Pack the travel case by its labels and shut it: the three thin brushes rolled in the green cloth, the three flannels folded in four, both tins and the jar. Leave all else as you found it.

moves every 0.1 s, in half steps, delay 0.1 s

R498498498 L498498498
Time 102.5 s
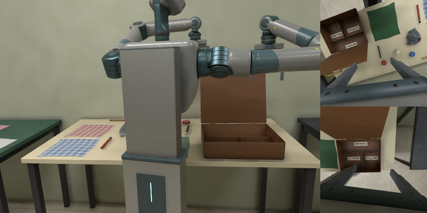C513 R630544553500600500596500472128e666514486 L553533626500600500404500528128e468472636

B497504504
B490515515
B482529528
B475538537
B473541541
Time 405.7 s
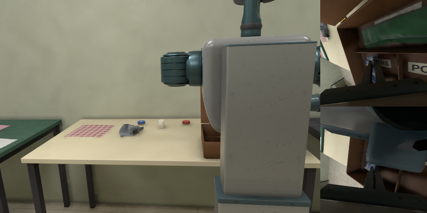C513 R580625537440579515579561492004e704563514 L583625559438578501578562488010e552529562

R510524495 L508524497500500498500
R508520495 L506520497
R504516498 L504516498
R502512498 L504512498
R500508498 L502506498500500500500
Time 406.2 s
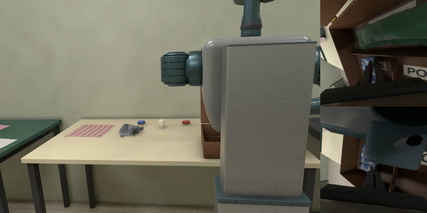C513 R582629537440579515579561493004e705564511 L585630559438579501578561488010e553533561

L500502498
hold
hold
R488484497 L490482499
R480468498 L480466500
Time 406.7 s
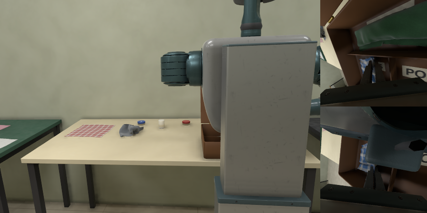C513 R583630537440579515579561492004e705564511 L585630559438579500578561488010e554533561

R468448500498500500500 L472446503
R464438502e477472543 L466436502
R462430502 L462430502
R462426502500498498500 L462426502498500498500
R462426502500498496500 L462424502498500496500
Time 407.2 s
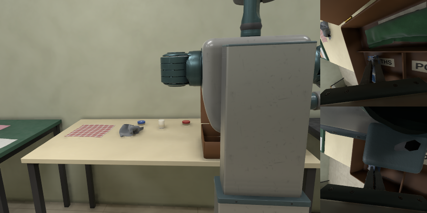C513 R576619538440579515579561492004e701561517 L579619560439579501578561488010e547525564

R462424502500498496500 L462424502e451436513
R462424502500500496500 L462424502500498496500
R462424502499500494500 L462424502500498496500
R462424500 L462424502500498496500
R460424502499500494500 L460426502499500494500
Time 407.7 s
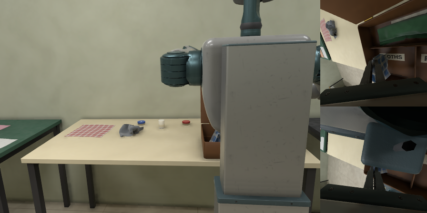C513 R569603539443581514581558492004e693553529 L572603560441581500580558488010e536511567

R452432503499500494500 L454432503499500494500
R444440504499500492500 L444440504497500494500
R434454505499500492500e414454558 L434452507497500492500
R426466508499500490500 L426466508499498492500
R420480509499500492500 L420480509499498492500
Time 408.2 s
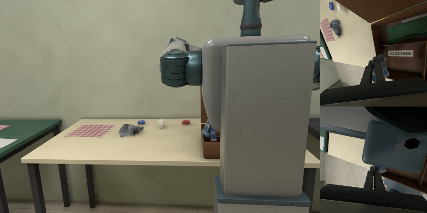C513 R558590540447584513584554492004e679543541 L561590562446584500583554487010e522500568

R420494509499500492500 L420494507499500492500
R424514506 L424514506
R432534505 L434534505500500500500
R454554503503500506500 L454554503501500506500
R480564500503500510500 L480564500501500510500
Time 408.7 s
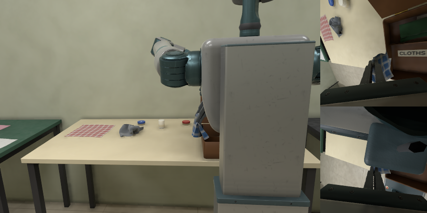C513 R541594542451586513586550491004e657543549 L544594564449586499585551487010e502501568

R516564496503500512500 L514562496501500512500
R544554493502500514500 L544554493501500512500
R561542489501500512500 L559542489501502510500
R565532489501500510500 L565532489503502508500
R559526489501500508500 L561526489503502508500
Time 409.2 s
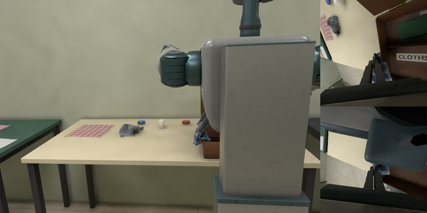C513 R547604541444582514582557492004e667553543 L550604563442581499581557487010e512509569

R551526490501500506500 L553526490503500506500
R543526491501500506500 L543526491500500504500e560526495
R537524492 L536524494500500504500e552520494
R530520495500500504500 L530520495
R524518495 L524516495
